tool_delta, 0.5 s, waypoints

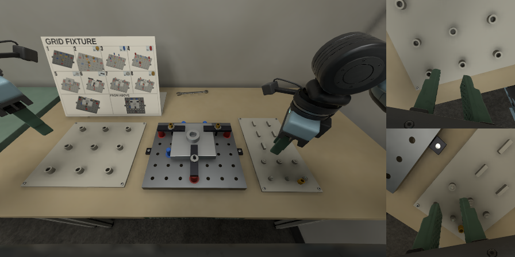R 227 286 197, 0 100 -1, 59 1 81, 26. L -366 226 210, 1 100 0, 86 0 -50, 29. Base. Head 0 48. Camera 385, 0 74 67, 100 0 0

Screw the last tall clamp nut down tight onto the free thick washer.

R414501500500500402500 L500500500 B500500500 E499500
